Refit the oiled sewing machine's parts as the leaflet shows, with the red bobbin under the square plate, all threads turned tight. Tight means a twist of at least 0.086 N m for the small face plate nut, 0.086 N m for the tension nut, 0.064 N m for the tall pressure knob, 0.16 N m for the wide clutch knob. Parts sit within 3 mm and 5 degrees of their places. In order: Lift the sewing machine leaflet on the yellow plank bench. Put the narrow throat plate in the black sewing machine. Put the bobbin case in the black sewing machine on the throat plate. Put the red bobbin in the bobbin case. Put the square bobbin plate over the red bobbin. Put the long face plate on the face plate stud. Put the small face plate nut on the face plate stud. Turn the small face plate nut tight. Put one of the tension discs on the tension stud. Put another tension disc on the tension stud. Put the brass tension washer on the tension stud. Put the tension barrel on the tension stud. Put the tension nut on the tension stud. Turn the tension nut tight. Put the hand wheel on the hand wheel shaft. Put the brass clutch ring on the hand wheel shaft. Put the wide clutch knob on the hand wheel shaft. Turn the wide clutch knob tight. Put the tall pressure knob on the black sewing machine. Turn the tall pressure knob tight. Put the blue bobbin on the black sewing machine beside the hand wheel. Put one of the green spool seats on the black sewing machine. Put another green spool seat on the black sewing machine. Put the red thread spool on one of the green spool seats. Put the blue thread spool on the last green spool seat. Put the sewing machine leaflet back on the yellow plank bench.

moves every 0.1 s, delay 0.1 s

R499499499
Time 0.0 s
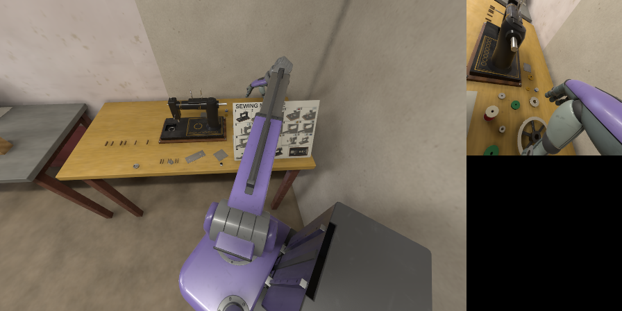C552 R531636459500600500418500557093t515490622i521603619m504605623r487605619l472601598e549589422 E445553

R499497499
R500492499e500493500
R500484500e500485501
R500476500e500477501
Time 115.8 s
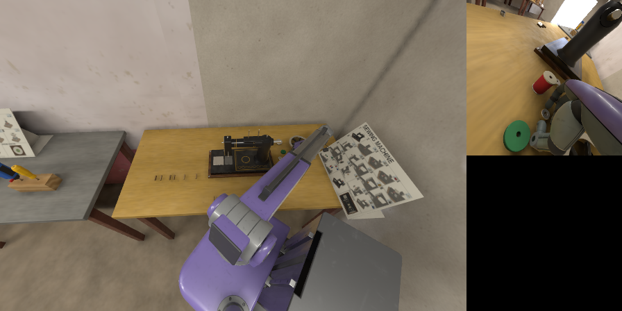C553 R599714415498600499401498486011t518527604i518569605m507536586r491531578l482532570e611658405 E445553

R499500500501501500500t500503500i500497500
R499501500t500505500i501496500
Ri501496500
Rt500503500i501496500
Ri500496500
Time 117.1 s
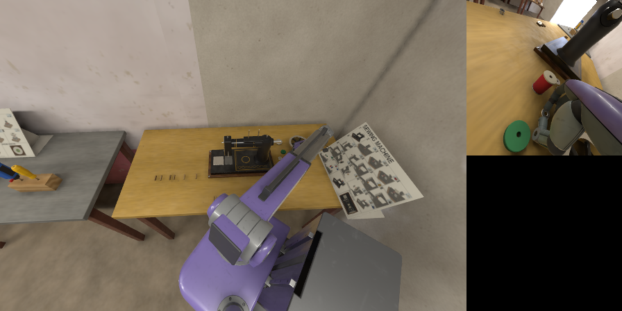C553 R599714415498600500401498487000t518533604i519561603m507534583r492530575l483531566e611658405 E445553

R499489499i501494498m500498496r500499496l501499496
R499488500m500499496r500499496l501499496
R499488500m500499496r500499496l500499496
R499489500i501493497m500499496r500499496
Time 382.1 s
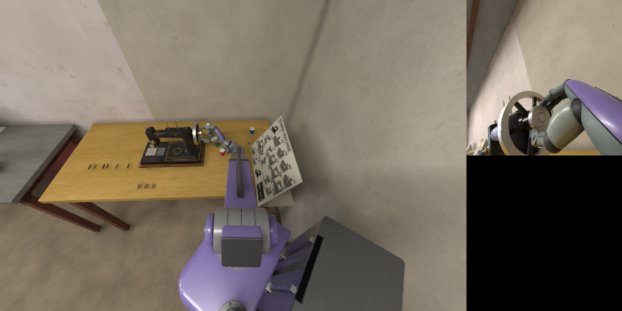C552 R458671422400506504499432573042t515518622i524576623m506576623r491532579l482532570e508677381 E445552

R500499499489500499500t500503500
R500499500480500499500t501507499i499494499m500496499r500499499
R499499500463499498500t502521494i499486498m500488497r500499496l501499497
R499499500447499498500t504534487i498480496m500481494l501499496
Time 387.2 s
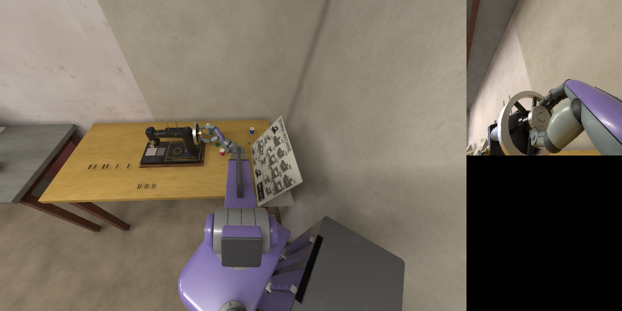C552 R458671422400506504499432573042t515518622i524575623m506576623r491532578l482532570e508677381 E445552

R500500499495500500500m500501500
R500500499489500499500t501511498i499489499m500492498r500499498l500500499
R499499500479500499500t502525492i498482496m500484495r500499496l501499497
R499499500462499498500t503529490i497479495m499481494l502499496
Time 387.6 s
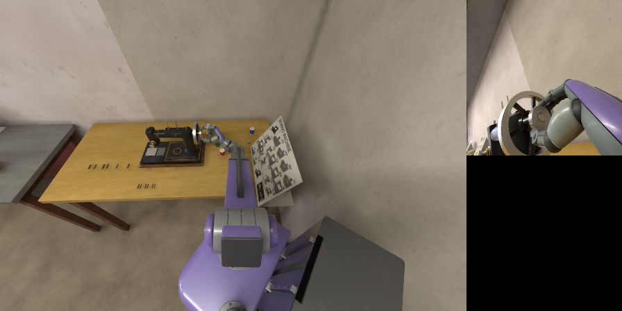C552 R458671422400507503499440580039t515520622i525573624m506575623r491531578l482532569e508676379 E445552

R499499500447499498500t504531489i497478495m499481494r500499496l502500496
R499500500439500498500t503529490i497479496r500499496l502500496
R499500500437500497500t503527491i497480496m500483495r500499496l501499496
R499499500436500497500t503523493i496482496m500486496r500499496l501499496
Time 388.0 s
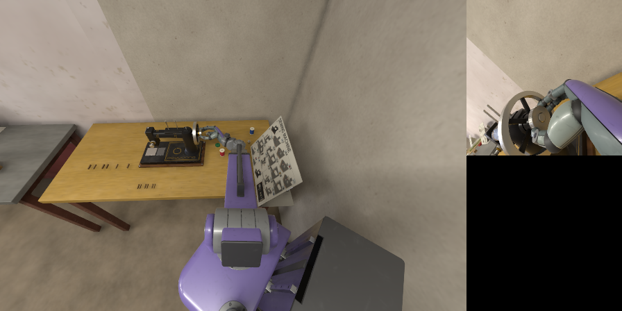C553 R457671422400507497497506600037t515521622i526572623m506574623r492530573l484531564e508662373 E445552

R499499500436500497500t503518495i496485497m500488497r500499496l500499496
R499500500435500497500t502514497i497488498m500490498r500499496
R499500499436499497500t502511497i498489498m500492498r500499496l500500498
R499500499435499497500t502510498i498490498m500493498r500499496
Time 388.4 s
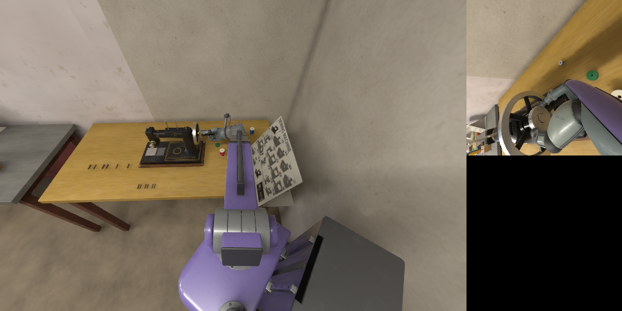C553 R458671422400504491498580560038t514520622i525572623m506574623r492529569l483530559e508645380 E445552

R499500499436499497500t503509498r500500496l500501499
R500500499436498497500t505513497i497489498m500492498
R500500499437498498500t507519496i497487498m500490498r500500497
R500500500447499498500t509522494i497484497m500488497r500500497
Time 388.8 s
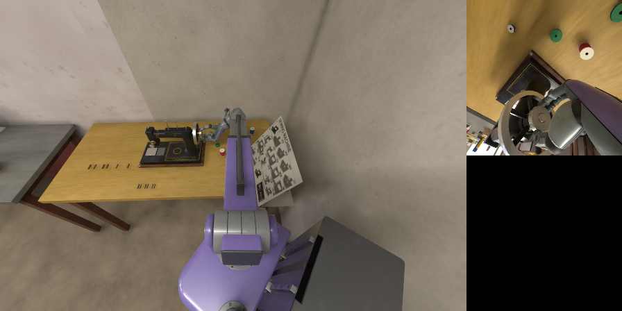C553 R457671422401498490500598478038t509520621i525572623m506574623r492529566l483531557e507640402 E445552

R500499499459499499500t510522494l501500500
R500498498477499500500t510520495i496487497
Rt514518496i496488498m499488497
Rt515516497m499489497
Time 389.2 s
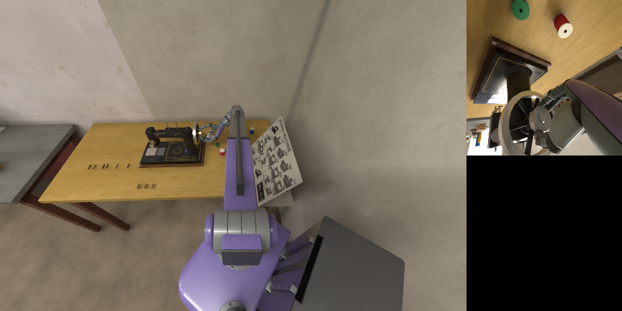C553 R457671422400495492501577436037t508520621i525572623m507574623r492528564l483531556e507645416 E445552

Rt514515497i497488498m499490497
Rt513513497m499491497
Rt506507499i498494499m499495499r500500499
R500499500498500500500t499500500i500499500m501500500r500500501
Ri500501500m500501500r499500500
Rt500499500r500500499
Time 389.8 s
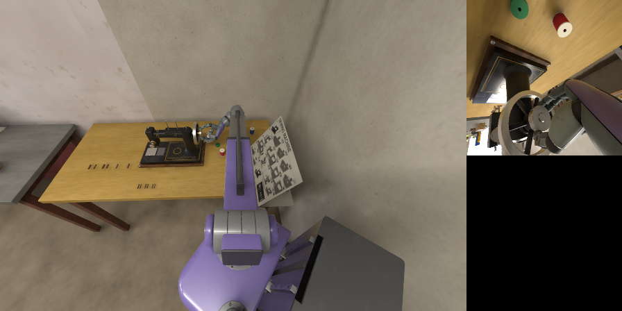C553 R457671422401494491501577436040t509519621i526573623m507575624r492528565l483531557e507645417 E445552

Rm500501500r500500499
Rt501498500i500501500
Rt501495500i500505500m500504500r500500501l500500501
Rt503494500i499510499m500505499r499501505l500500506
Rt504497500i498506499r499501506l500499507
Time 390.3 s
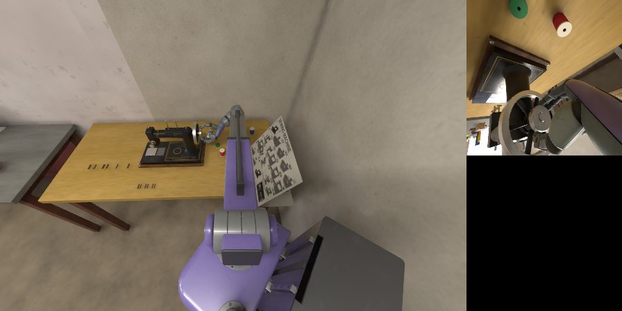C553 R457671422401494491501576435047t509516621i526578623m507579624r492528566l483530557e507646417 E445552

Rt505498501m499500500r499503511l499501508
R500500499505500500500i499498500m499499500l499502510
R500499499511500500500t502506499i499495500m499495499r500501504l500502506
R500499499524500501500t501502500i500498501m500499500r500501502l500501504
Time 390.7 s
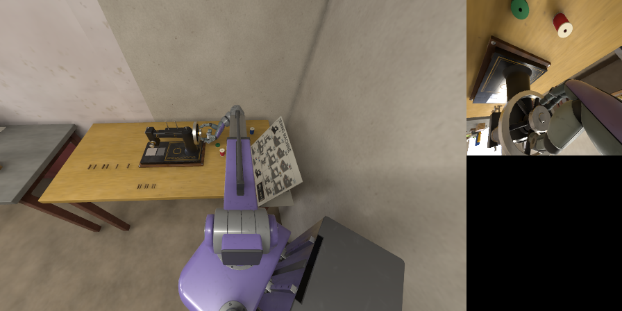C553 R457671422401494491501579438053t515513622i524581623m506580623r491531577l482531568e507645417 E445552

R500498500538500501500m500501500l500501502
R500498499548500502500i500501500
R500498499551500501500
R500498499551501501500
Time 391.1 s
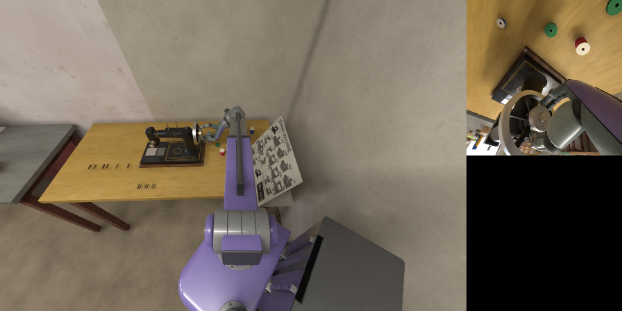C553 R457671422401498488500599485050t515515622i524580623m506580623r491532579l482532570e507640406 E445552

R500498499551501501500
R501499499548501502500
R501499499541501501500
R501499499528501501500
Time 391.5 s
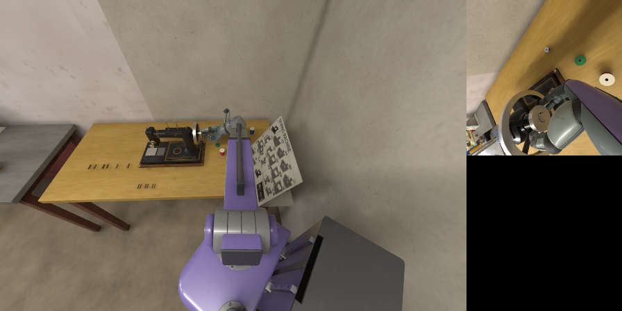C552 R458671422401504489498587549050t515515622i524580623m506580623r491532579l482532571e508641388 E445552

R500499499514501500500
hold
hold
Rt500501500
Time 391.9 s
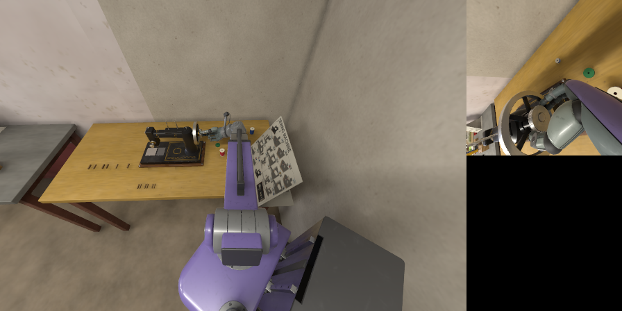C552 R458671422401506491499576564050t515515622i524580623m506580623r491532579l482532571e508643382 E445552

Rt500504500i500496500m500496500
R499499499499500500500t500505500i500495500m500495500
Ri500495500m500495500
R500499500498500500500i500495500m500495500
R500500500498500500500i500499500m501500500
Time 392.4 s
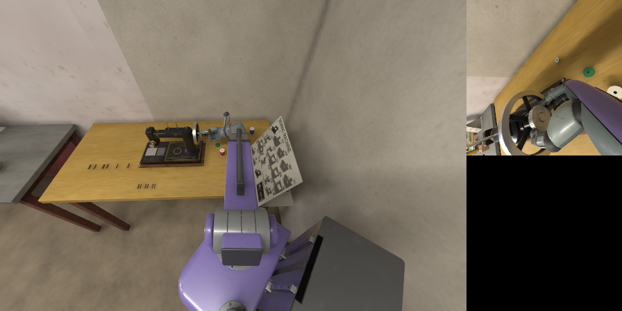C553 R457671422401506491499577564042t515519622i524576623m506576623r491532579l482532571e507643382 E445552

R500500500496500500500t500504498i500496499m500497499r500499499
R500499499489500500500t502520494i499489498m500490497r500499496l501499497
R500499500480500500500t504533488i498482497m499482494
R500500500469500499500t505535486i498480496m499481493r500499496l502499496
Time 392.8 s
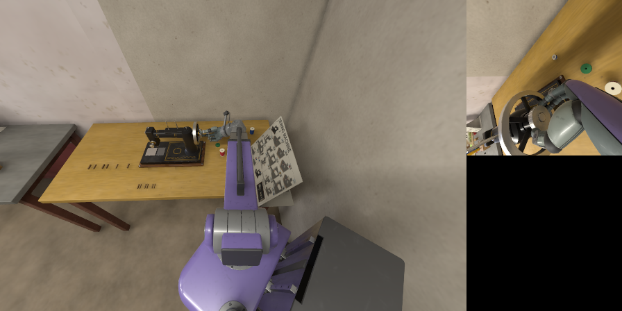C552 R457671422401505491499584555038t514521621i524574623m506574622r491531577l482532569e508642383 E445552

R500500500460500499500t507536486i497478496m499479493r500499496l502500496
R501501500454499499500t511535486i496480496r500499496l502500496
R501500499451499499500t516532488i496484496m499481494r500499496l501499496
R501499499451499499500t520526492i496487497m499486496r500499496l500499496
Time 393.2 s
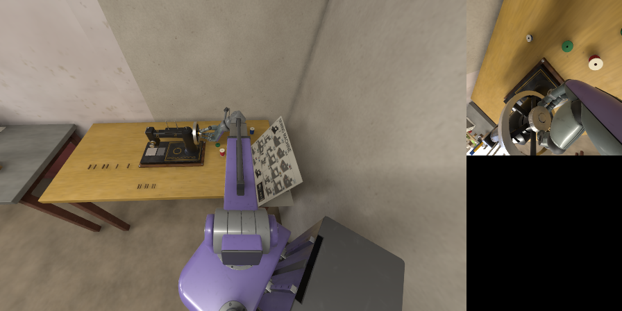C553 R457671422401500490500600505034t502522620i526571623m506572622r492530573l484531563e507639395 E445552

R501499501452499499500t523518496i497490498m499491498r500499496l500499496
R501500502456499499500t518512498i497492499m499493498r500499496
R501500502464499499500t515508499i496492499m500496499r500499496l501500498
R501501504477500500500t514505500i498494500m500498500r500500496
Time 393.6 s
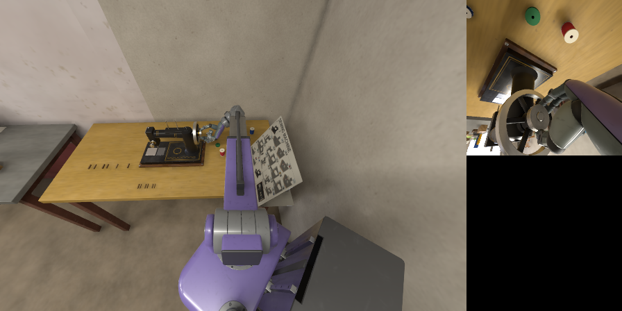C552 R457671422401496491501585447035t506522621i524573623m506571622r492529568l483530559e507642412 E445552

Rt510506499i498495499l500501500
Rt510512498i499493499m500494498
Rt506515497i499492499m500492498r500500497
Rt503520494i499488498m500488496
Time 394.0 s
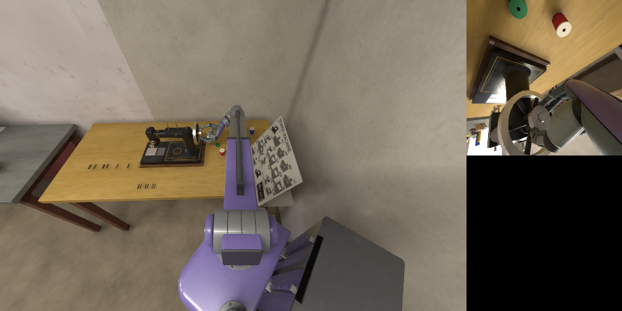C553 R458671422401494491501576435039t517520622i524574623m505574623r492529566l483531558e507645417 E445552

Rt501510498i499494499m500494498r500500499
R500500500501500500500t500499500i499500500m500500501r500500501l501500500
R500499500504500500500i500501500m500501500l501500500
R500499500510500501500t500499500i500501500m500501500l500499500
R500499500523500501500t500499500i500501500m500501500l499500500
R500499500538500501500t500498500i500501500m500501500l500501500
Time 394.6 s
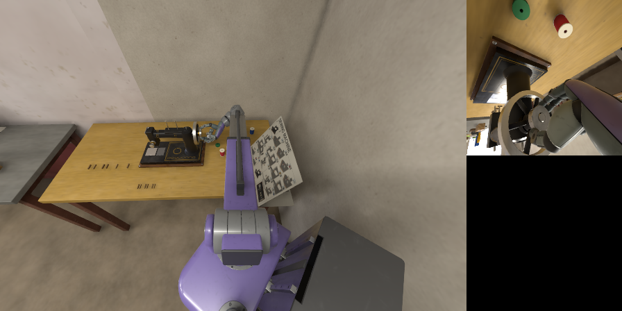C553 R457671422401495491501580440042t517519622i524575623m505576623r492529566l483530558e507645416 E445552

R500498499545500501500t500495500i500505500m500505500l500500501
R500498499544500501500t499496500r499501505l500500503
R500498499532501501500t499498500i500503500m501503499r499501506l500499506
R500499499517501500500t499500500r500500506l500501508
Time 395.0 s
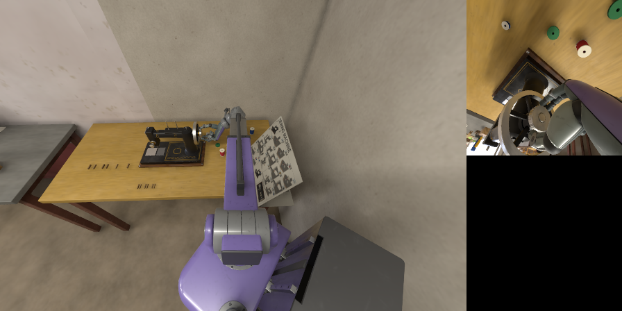C553 R458671422401499488500599489050t517514622i524579623m505580624r492529568l483531559e507639403 E445552

Rt499501500r500501503l500501505
Rr500501503
Rr500501503l500501502
R500499500t500501500m500499500r500501504l500501505
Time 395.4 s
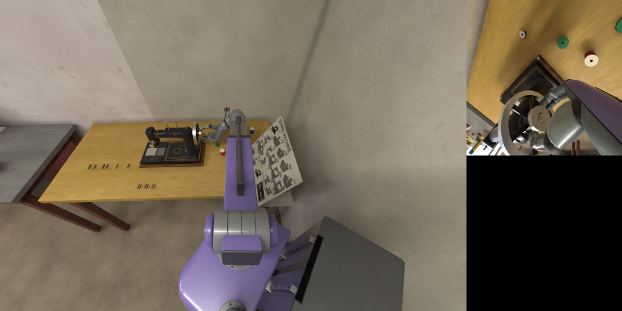C553 R458671422401501489500600504050t515515622i524580623m506580623r492530575l482531565e507639398 E445552

Rt500504500i500496500m500496500l500501505
R500499500499500501500i500493500
Ri500496500m500495500
R500500499499500500500t500502500i500495500m500496500
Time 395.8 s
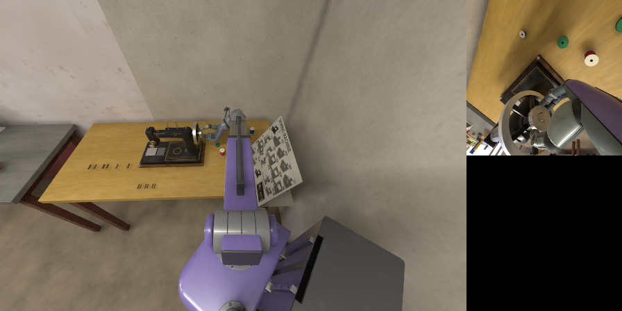C553 R458671423401500489500600503043t515518622i524576623m506577623r492531579l482532570e507639399 E445552

R500500499498500500500i500498500m500496500
R500499499498500500500t500504499i500495499m500498499r500500499
R500499500498500500500t501519495i499489498m500491497r500499497l501500498
Rt503532488i498482496m499484494r500499496l501499496
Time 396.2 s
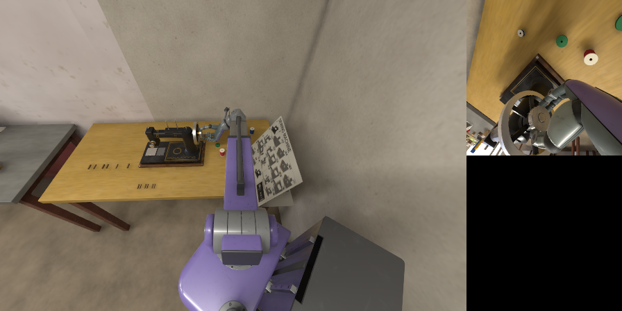C553 R458671422401500489500600501041t515519622i524574623m506575623r492531579l482532570e508639399 E445552

R500499499499500500500t504536486i497479496m499481494r500499496
Rt505536486i497477495m499480494r500499496l501499496
Rr500499496l501499496
Rt505533487i498479495m500482494r500499496l501500496
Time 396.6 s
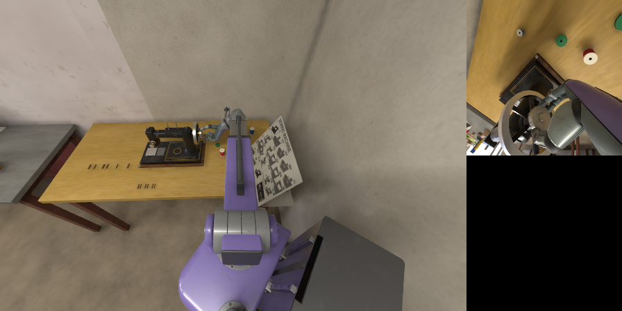C553 R458671422401500489500600500037t514521622i524573623m506573622r492530574l483531565e507639399 E445552

Rt504528491i498483497m500486496r500499496l501500496
R500499499496500500500t504520494i498487498m500489497r500499496l501500496
R500499500490500500500t503517496i498489498m500491498r500499496
R500500499485500499500t503513497i499490498m500492498r500499496l500500497
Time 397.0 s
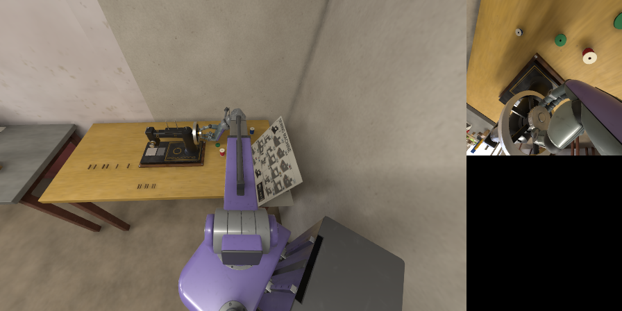C553 R458671422401500489500600496038t514520622i524573623m506574623r492528569l484531559e507639400 E445552

R500500499481500499500t504511498i499492499m500493498r500500496
R500499499482499500500t505513497
R500499499486499500500t506518495i498490498m499490497r500500497
R500499498492500500500t506521494i497489498m499488496r500501497
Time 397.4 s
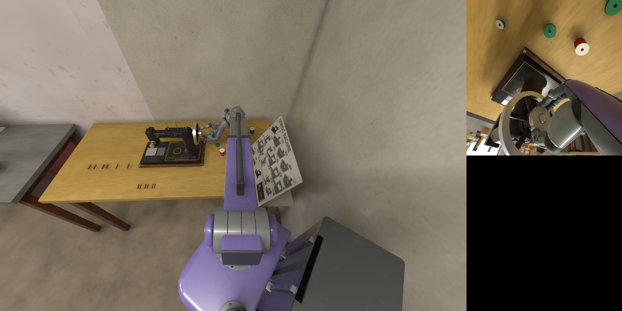C553 R458671423401498489500597474038t514520622i525572623m507575623r492528566l484531557e507640406 E445552

R500498497496500500500t506522494i497488498m499486496
R500498497t507524493i497488498m499485496
Ri497487498
Rt508524493m499485495
R500498497498500500500t508522494i497488498m499486496
R500498497492500500500t508520495i497489498m499487496
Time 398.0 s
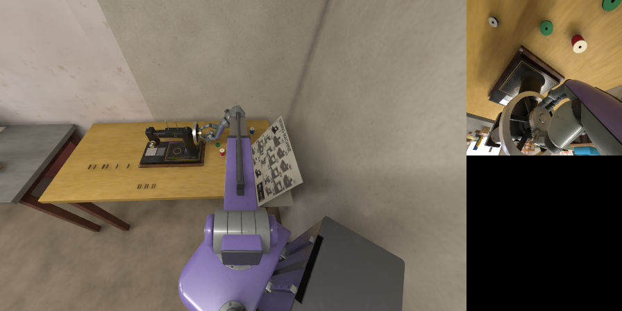C553 R458671423401497490501595470037t513520622i525571623m507574623r492529564l483531556e507641408 E445552

R500498497486500500500t508518496i498491498m498489497
R500499498480499500500t509516496m498490497
R500498497478499500500t509515497i497492499m498489497
R500499498481500500500t510516496i497490498
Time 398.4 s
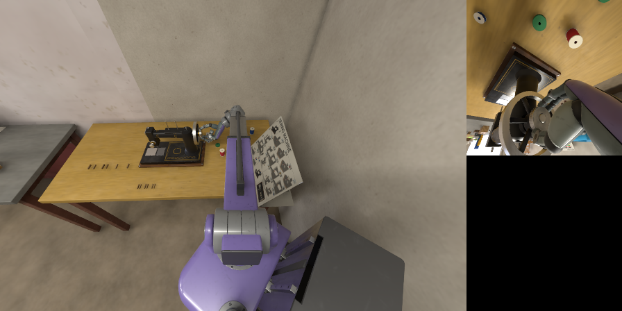C553 R458671422401496490501590456038t513520622i526572623m506574623r492529564l483531556e507642411 E445552

R500499498486500500500t510519495i497488498m500489497
R500499500492500500500t510518495m500490497
Rt511519495i497488498
hold
